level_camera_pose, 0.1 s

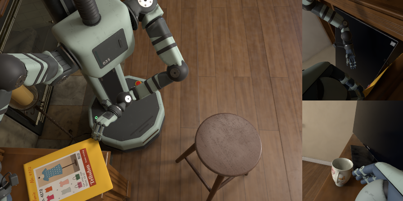R -410 769 -7, 60 77 -23, -30 -4 -95, 81, tips 13 -11 103, 18 89 104, 3 90 105, -10 90 102. L -308 964 314, -45 45 -77, 23 89 39, 0, tips 12 -33 106, 18 -42 105, 3 -41 107, -10 -38 102. Camera 1768, -7 90 44, 100 8 0
R398692248560577477470496405081t500500500i500500500m500500500r500500500 L423741328455545423523589539000t500500500i500500500m500500500r500500500

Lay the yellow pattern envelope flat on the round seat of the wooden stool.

Rr500499500 L423736327456549425525587542000t502487496i499507497m501505497r500499500
